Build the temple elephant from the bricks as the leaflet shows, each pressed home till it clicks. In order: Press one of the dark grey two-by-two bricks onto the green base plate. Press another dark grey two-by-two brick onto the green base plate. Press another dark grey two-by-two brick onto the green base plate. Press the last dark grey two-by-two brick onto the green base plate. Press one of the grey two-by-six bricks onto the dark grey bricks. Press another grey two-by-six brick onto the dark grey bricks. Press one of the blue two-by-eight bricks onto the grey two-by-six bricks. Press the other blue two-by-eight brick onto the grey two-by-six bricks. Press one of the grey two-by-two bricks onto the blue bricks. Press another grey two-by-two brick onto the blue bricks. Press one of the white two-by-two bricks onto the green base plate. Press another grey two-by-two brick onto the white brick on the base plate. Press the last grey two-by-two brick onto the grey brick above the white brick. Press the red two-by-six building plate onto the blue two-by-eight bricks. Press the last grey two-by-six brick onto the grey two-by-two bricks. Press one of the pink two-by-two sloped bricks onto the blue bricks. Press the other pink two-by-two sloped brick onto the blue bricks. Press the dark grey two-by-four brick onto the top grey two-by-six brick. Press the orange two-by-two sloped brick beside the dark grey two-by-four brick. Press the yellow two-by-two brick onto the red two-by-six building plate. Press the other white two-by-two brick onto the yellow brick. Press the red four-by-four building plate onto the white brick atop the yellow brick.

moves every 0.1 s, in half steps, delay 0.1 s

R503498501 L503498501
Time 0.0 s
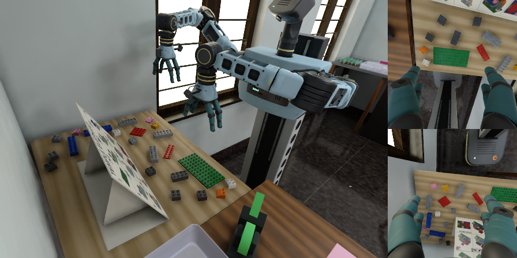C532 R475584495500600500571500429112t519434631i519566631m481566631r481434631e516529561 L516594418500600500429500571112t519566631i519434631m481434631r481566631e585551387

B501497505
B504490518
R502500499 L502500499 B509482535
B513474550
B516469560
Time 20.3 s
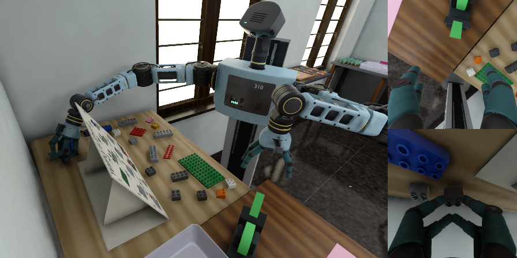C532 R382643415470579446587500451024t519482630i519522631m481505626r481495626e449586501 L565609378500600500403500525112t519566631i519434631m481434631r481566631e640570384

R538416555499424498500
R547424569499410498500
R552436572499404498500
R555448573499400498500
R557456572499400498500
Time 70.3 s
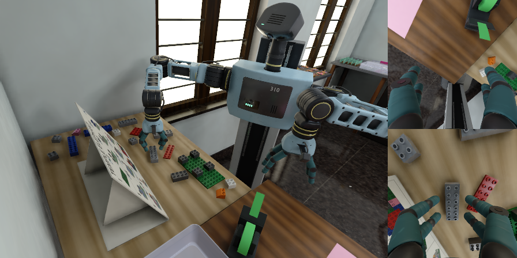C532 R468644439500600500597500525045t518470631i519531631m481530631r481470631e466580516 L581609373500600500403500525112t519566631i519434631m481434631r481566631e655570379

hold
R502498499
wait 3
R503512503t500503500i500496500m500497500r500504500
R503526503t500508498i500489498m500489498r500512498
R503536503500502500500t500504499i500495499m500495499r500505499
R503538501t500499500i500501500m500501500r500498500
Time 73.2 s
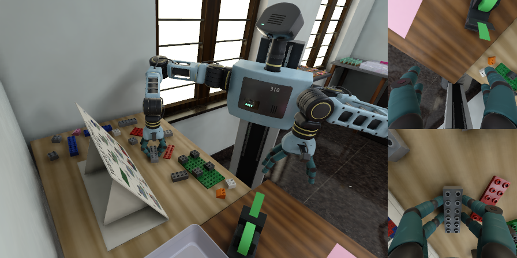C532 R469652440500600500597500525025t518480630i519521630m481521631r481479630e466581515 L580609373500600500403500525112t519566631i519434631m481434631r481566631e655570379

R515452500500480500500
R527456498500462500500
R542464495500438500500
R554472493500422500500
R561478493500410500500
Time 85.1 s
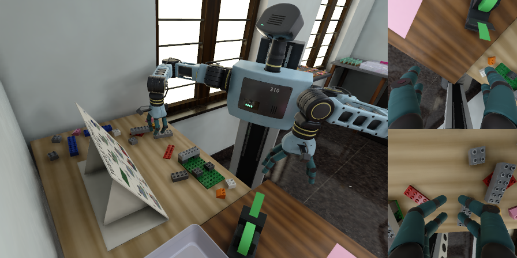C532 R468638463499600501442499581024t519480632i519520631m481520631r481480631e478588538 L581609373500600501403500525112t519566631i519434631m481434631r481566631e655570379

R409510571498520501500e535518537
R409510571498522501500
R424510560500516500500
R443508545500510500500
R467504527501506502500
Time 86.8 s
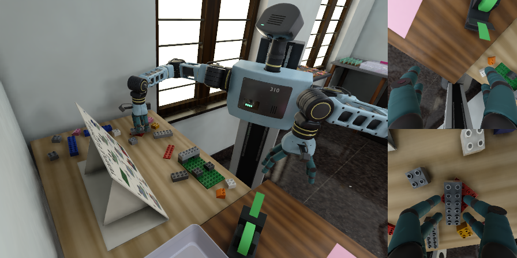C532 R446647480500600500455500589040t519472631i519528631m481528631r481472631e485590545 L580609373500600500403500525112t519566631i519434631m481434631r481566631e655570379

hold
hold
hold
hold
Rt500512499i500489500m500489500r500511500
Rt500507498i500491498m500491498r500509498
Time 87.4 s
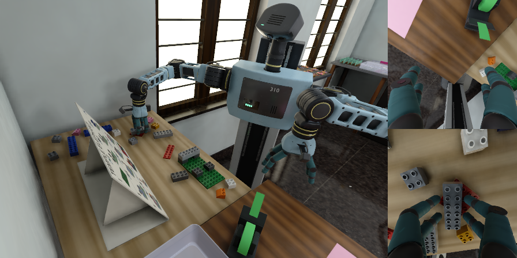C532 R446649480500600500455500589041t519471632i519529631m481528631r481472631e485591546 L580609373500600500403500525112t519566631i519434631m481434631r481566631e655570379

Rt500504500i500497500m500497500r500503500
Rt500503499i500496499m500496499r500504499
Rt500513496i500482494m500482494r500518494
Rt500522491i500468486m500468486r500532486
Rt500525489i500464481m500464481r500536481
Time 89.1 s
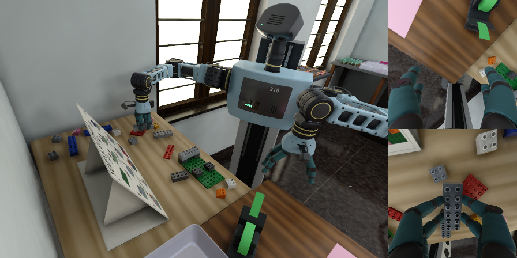C532 R453639470500600500455500589025t518480630i519521630m481521630r481480630e481589541 L580609373500600500403500525112t519566631i519434631m481434631r481566631e655570379

R607484393499488498500e443466413
R612486397499484498500e446464402
R618490404499480498500
R624494408499478498500
R628498415499478498500
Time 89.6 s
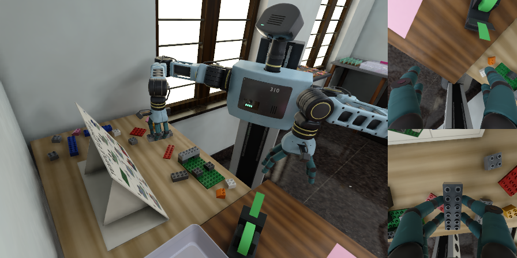C532 R475635447500600501447499585025t518480630i519521630m481521630r481480630e469582522 L580609373500600500403500525112t519566631i519434631m481434631r481566631e655570379

R632500420499478498500e480456364
R633502424499484498500
R635504428499490498500
R633510430
R626514435
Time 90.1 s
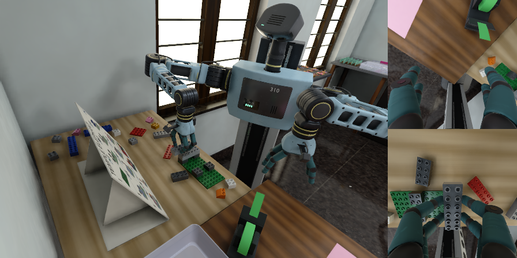C532 R503636428499600502436498577025t518480630i519521630m481521630r481480630e464573492 L581609373500600500403500525112t519566631i519434631m481434631r481566631e655570379

R601522447
R574528462e529498419
R542530480
R518526492
R506518498
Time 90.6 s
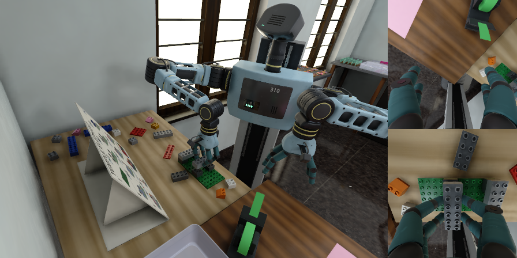C532 R522640417500600502436498576025t518480630i519521630m481521630r481480630e470571469 L581609373500600500403500525112t519566631i519434631m481434631r481566631e655570379

hold
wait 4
Rt501522491i499464481r499534482
Ri499464481r499534482
Ri499464481r499534482
Ri499464481m499464481r499534482
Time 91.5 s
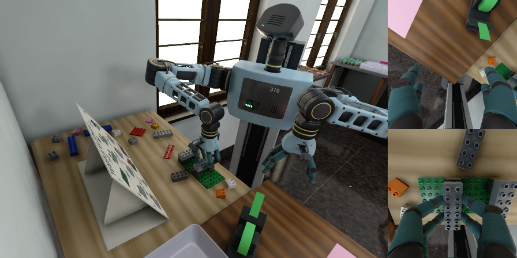C532 R524643417500600501436499577025t519480630i519521630m481521630r481480630e470572468 L581609373500600500403500525112t519566631i519434631m481434631r481566631e655570379

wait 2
R496500501501500502500
R494502502
R496504501499500503500
R499506503
R501506502
R501506502
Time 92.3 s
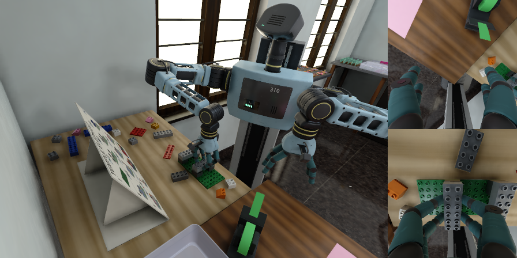C532 R523644417499600501436499577025t519480630i519521630m481521630r481480630e470572468 L581609373500600500403500525112t519566631i519434631m481434631r481566631e655570379

R501504502
R501504502
hold
R501502502
hold
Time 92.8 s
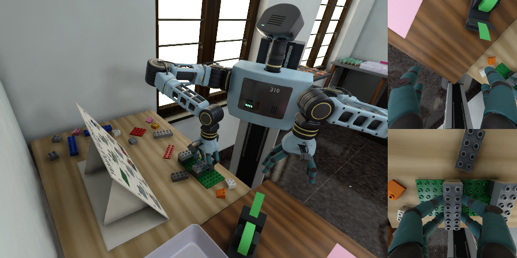C532 R523645417499600501436499577025t519480630i519521630m481521630r481480630e470573468 L581609373500600500403500525112t519566631i519434631m481434631r481566631e655570379

hold
R501506502
R501512502
R501516502
R501520502
R501524502t499523490m500465481
R501526502
R501524502
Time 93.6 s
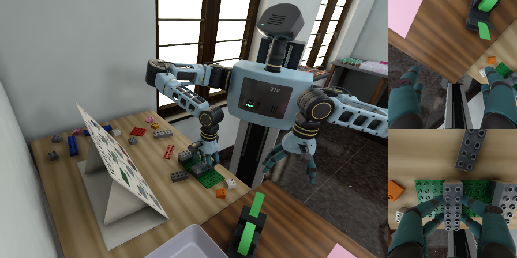C532 R523646417499600501436499577025t519480630i519521630m481521630r481480630e470573468 L581609373500600500403500525112t519566631i519434631m481434631r481566631e655570379

hold
hold
R501510502t500518493i500472488m500472488r500527488
R501500502t500506498i500490497m500490497r500510497
R501498502t500499500i500501500m500501500r500499500
R501496502t500497500i500503500m500503500r500497500
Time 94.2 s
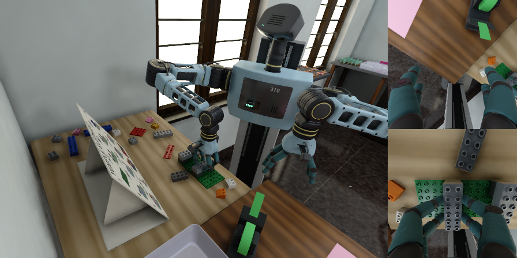C532 R523646416499600501436499577026t519480630i519522630m481522630r481480630e470573468 L581609373500600501403500525112t519566631i519434631m481434631r481566631e655570379

R501482502498500501500t500495500i500504500m500504500r500495500
R497462505498504501500t500491500i500507500m500507500r500492500
R478442511498516501500t500492501r500493501
R452432520500532500500t500495501i500504500
R416436533500550500500
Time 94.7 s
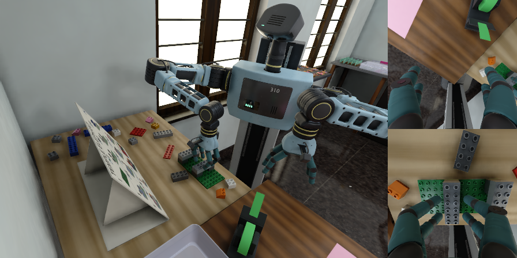C532 R522640417499600500438499579041t519471630i519529631m481528631r481472630e469571470 L581609373500600501403500525112t519566631i519434631m481434631r481566631e655570379

R388446544500566500500e472494612
R370460552501580502500
R364470554501590502500
R368480554503594501500
R372488553502596499500
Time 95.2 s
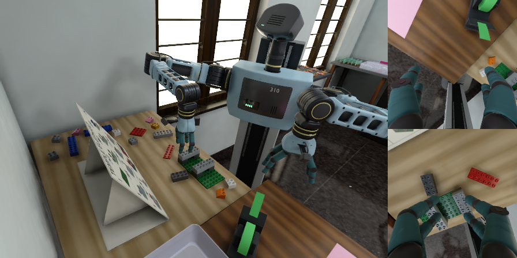C532 R498629426499600500484500599045t519469631i519530631m481530631r481470631e464571494 L581609373500600501403500525112t519566631i519434631m481434631r481566631e655570379

R378494553501596502500
R383498554501596502500
R385500553501596502500
R387504553503596501500
R389506552501596502500
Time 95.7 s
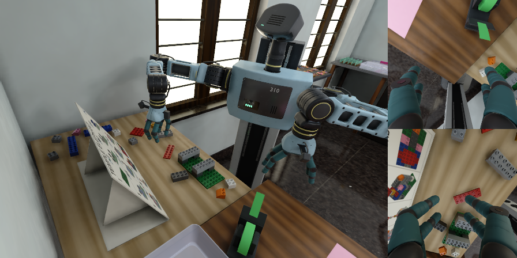C532 R472627438501600500553500584045t519469631i519530631m481530631r481470631e466578514 L581609373500600501403500525112t519566631i519434631m481434631r481566631e655570379

R389508552501596502500
R389508554501598502500
R389510554501598502500
R388510557501598502500
R384512558501596504500
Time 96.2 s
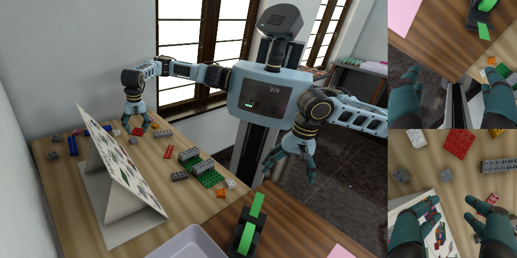C532 R450629448501600500594499534045t519469631i519530631m481530631r481470631e469582523 L580609373500600500403500525112t519566631i519434631m481434631r481566631e655570379

R378514560503596503500
R375516561503596503500
R371518564501596502500
R367520565501592504500
R369524565501582504500
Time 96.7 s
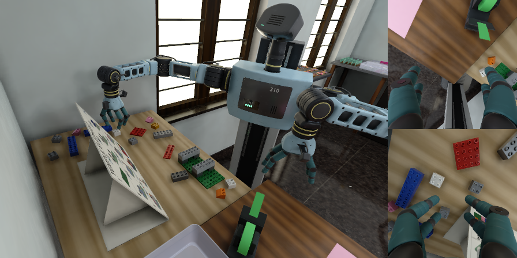C532 R423632461501600500593499463045t519469631i519530631m481530631r481470631e468582522 L580609373500600500403500525112t519566631i519434631m481434631r481566631e655570379

R378526560501570504500e481484435 Le496500501
R404530549501552504500
R432530536502536506500
R462530520502520506500
R484526509
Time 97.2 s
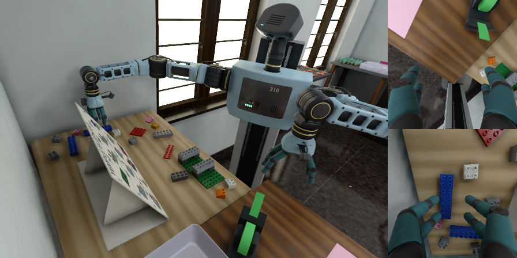C532 R397639475501600500558499419045t519469631i519530631m481530631r481470631e465579510 L580609373500600500403500525112t519566631i519434631m481434631r481566631e655570379

R495516504
hold
hold
hold
hold
R505512503t500502500i500496500m500496500r500504499
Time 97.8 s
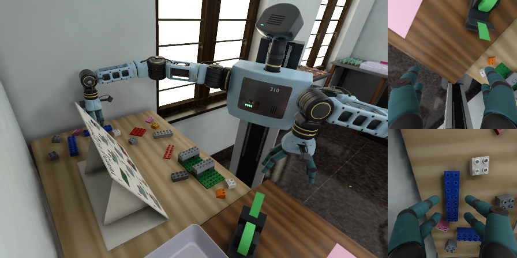C532 R394643476500600500555501417045t519469631i519530631m481530631r481470631e464580507 L580609373500600500403500525112t519566631i519434631m481434631r481566631e655570379

R506528505t500508499i500488498m500488498r500513497
R506540505499500498500t500504500i500494500m500494500r500506499
R503542503t500500501i500502501m500502501r500498501
R504534501
R504524501t500498500
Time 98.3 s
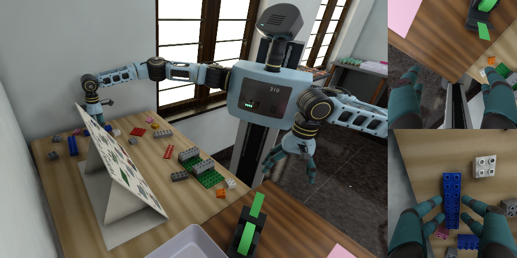C532 R395649476500600500555500417034t519474631i519524630m481524630r481477630e464581507 L580609373500600500403500525112t519566631i519434631m481434631r481566631e655570379

hold
hold
hold
hold
Rt500511500i500489500m500489500r500511500
Rt500506499i500490498m500490498r500510498
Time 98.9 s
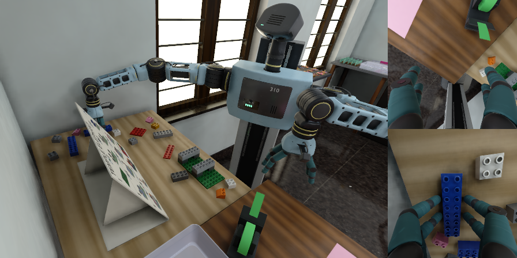C532 R395652476500600500555500417040t519472631i519528631m481528631r481472631e464582506 L580609373500600500403500525112t519566631i519434631m481434631r481566631e655570379

Rt500503500i500496500m500496500r500504500
Rt500504499i500493498m500494498r500506498
Rt500514496i500480493m500480493r500521493
Rt500523491i500467484m500467484r500534484
Rt500525489i500463480m500463480r500537480
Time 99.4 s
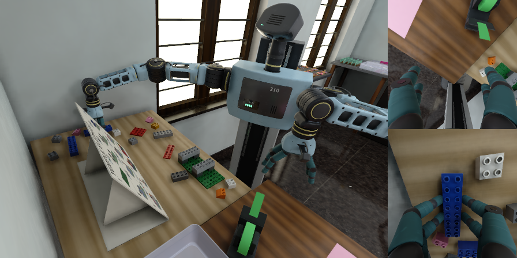C532 R395652476500600500555500417027t519479631i519522631m481522631r481478631e464582506 L580609373500600500403500525112t519566631i519434631m481434631r481566631e655570379

hold
hold
R502482499
R504464501
R514452504
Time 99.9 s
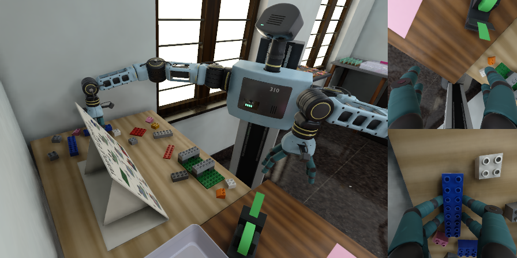C532 R395651476500600500555500417025t519480630i519521631m481521631r481480631e464582506 L580609373500600500403500525112t519566631i519434631m481434631r481566631e655570379

R531448511500496500500
R554454518500494500500
R573460525500492500500
R573470525500492500500
R561478520500494500500
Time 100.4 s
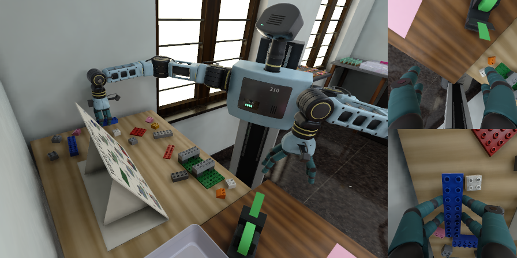C532 R404641479500600500558500419025t519480630i519521631m481521631r481480631e467582520 L580609373500600501403500525112t519566631i519434631m481434631r481566631e655570379

R538488513
hold
hold
hold
hold
B500499501
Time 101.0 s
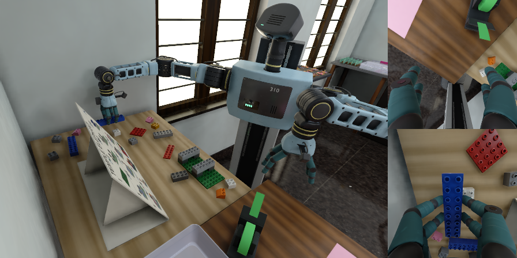C532 R410640481500600500560500420025t519480630i519521631m481521631r481480631e471584528 L580609373500600500403500525112t519566631i519434631m481434631r481566631e655570379

B498493510
B495482527
B492470544
B491462555
B490460558
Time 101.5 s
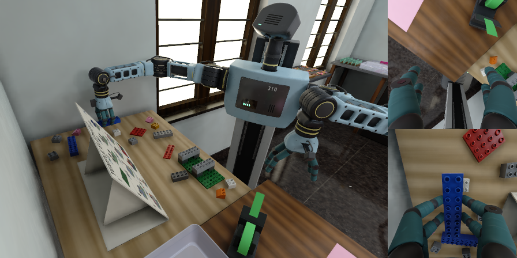C532 R406639472500600500566500425025t519480630i519521631m481521631r481480631e463584523 L584609377500600501402500517112t519566631i519434631m481434631r481566631e657570389

B490462555
B492469545
B495480530
hold
hold
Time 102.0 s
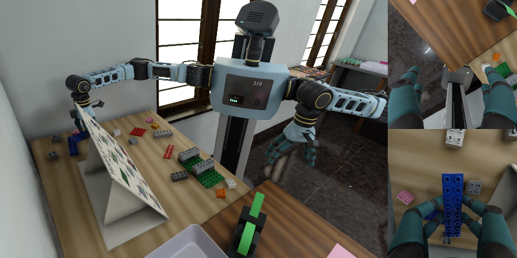C532 R396640450500600500578500438025t519480630i519521631m481521631r481480631e443584510 L588609389500600500400500499112t519566631i519434631m481434631r481566631e659570414

hold
hold
hold
hold
hold
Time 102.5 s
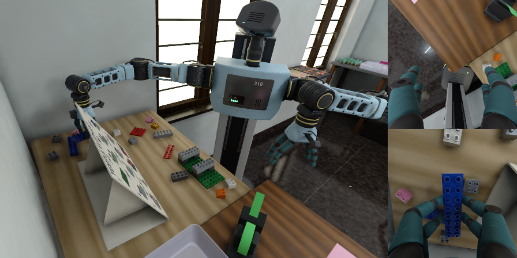C532 R396640449500600500578500438025t519480630i519521631m481521631r481480631e443584510 L589609389500600500400500499112t519566631i519434631m481434631r481566631e659570414

hold
hold
hold
Re499486498 Le496500499
hold
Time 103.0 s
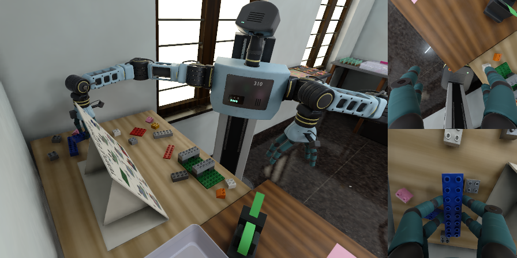C532 R396640449500600500578500438025t519480630i519521631m481521631r481480631e443584510 L589609389500600501400500499112t519566631i519434631m481434631r481566631e659570414

Re499478496 Le496500499
hold
Re499476496 Le497502499
hold
Re501476496 Le500502500
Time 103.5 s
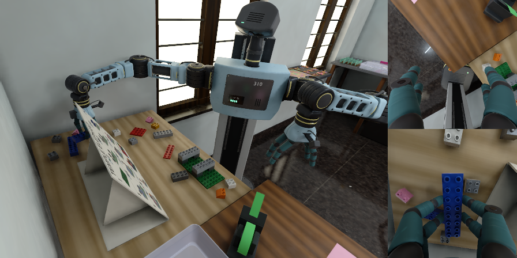C532 R396640449500600500578500438025t519480630i519521631m481521631r481480631e443580510 L589609389500600501400500499112t519566631i519434631m481434631r481566631e659570414

Re503474495
hold
Re502474493
Re502472493
Re501470489
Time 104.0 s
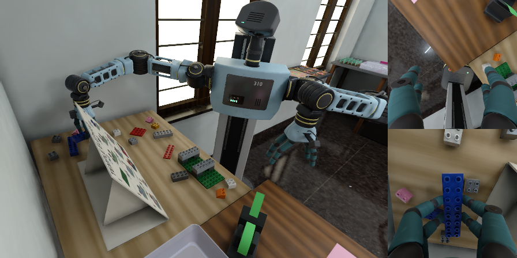C532 R396640449500600500578500438025t519480630i519521631m481521631r481480631e443575509 L589609389500600501400500499112t519566631i519434631m481434631r481566631e659570414

Re503468489
Re504464486
Re507456483
R501490502e509454481
R503472501
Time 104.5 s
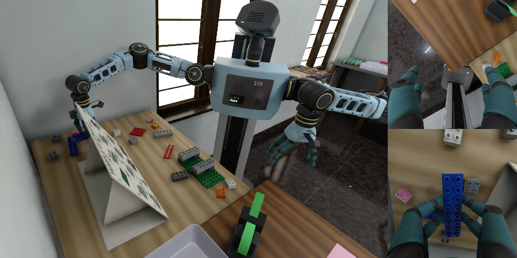C532 R396640449500600500578500438025t519480630i519521631m481521631r481480631e444567507 L589609389500600501400500499112t519566631i519434631m481434631r481566631e659570414

R503442501
R503408503
R504378505
R504356507
R507348508
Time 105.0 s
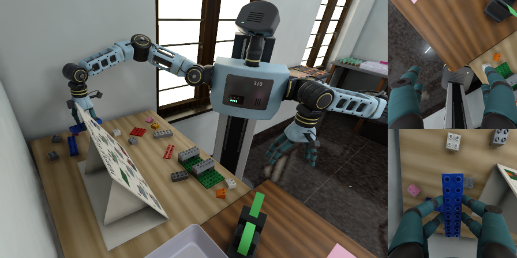C532 R396626449500600500578500438025t519480630i519521631m481521631r481480631e447557506 L588609389500600501400500499112t519566631i519434631m481434631r481566631e659570414

R509350510t500522490
R513366515500496500500
R521398521500490500500
R536434522500482500500
R563476514501472497500
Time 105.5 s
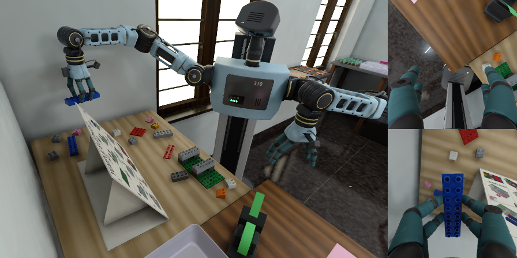C532 R398595452499600500580500440025t519480630i519521631m481521631r481480631e451548507 L589609388500600501400500499112t519566631i519434631m481434631r481566631e659570414

R590506501501462497500
R617528486502448499500
R634536474500434500500
R645538467500424500500e503512530
R648540464499418498500e490526516
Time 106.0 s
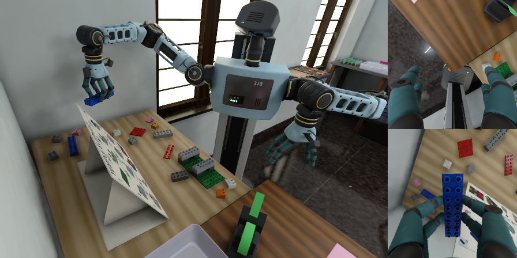C532 R418596450499600500595501468025t519480630i519521631m481521631r481480631e456545517 L589609389500600501400500499112t519566631i519434631m481434631r481566631e659570414

R649540459501416497500e479534500
R648540457501416497500e474536483
R648540457501420497500
R646540458499424498500
R645540456499434496500
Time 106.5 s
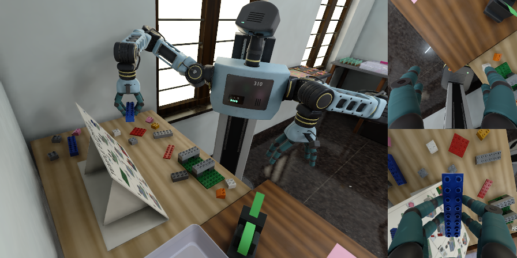C532 R449605441498600501596501529025t519480630i519521631m481521631r481480631e452551517 L589609389500600501400500499112t519566631i519434631m481434631r481566631e659570414

R644542457499446496500
R642546457499464496500e491486406
R640550458497480497500
R642556457497490497500
R642564459
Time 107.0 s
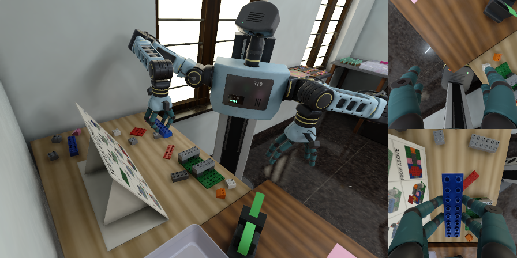C532 R479614430497600501579501561025t519480630i519521631m481521631r481480631e449550499 L588609388500600500400500499112t519566631i519434631m481434631r481566631e659570414

R632576460e562450365
R616584468e545494370
R583586478e519532393
R551576488498500494500e499550425
R523558495e490548455
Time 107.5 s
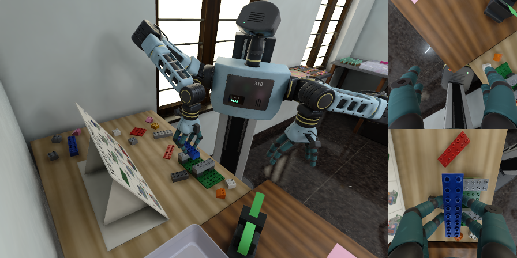C532 R506631422497600501578502563025t519480630i519521631m481521631r481480631e460541471 L589609388500600501400500499112t519566631i519434631m481434631r481566631e659570414

R510538499e490534476
hold
hold
hold
R501500502
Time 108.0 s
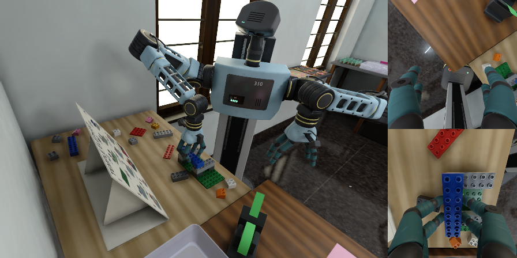C532 R509639421499600500578501563025t519480630i519521631m481521631r481480631e458547465 L589609389500600501400500499112t519566631i519434631m481434631r481566631e659570414

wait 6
R501502502501500497500
R501506502501498497500
R501508502
R501506502
R501504502
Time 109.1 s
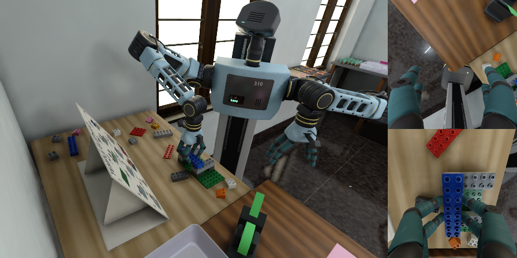C532 R509640421500600501577499564025t519480630i519521631m481521631r481480631e458548465 L589609388500600501400500499112t519566631i519434631m481434631r481566631e659570414

R501504502
hold
hold
R501506502
R501512502
R501516502
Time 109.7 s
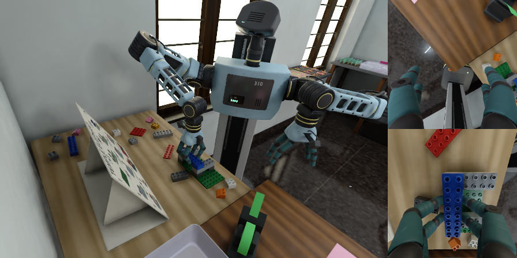C532 R509641421500600501577499564025t519480630i519521631m481521631r481480631e458548464 L589609389500600501400500499112t519566631i519434631m481434631r481566631e659570414

R501520502
R501524502
R501526502
hold
hold
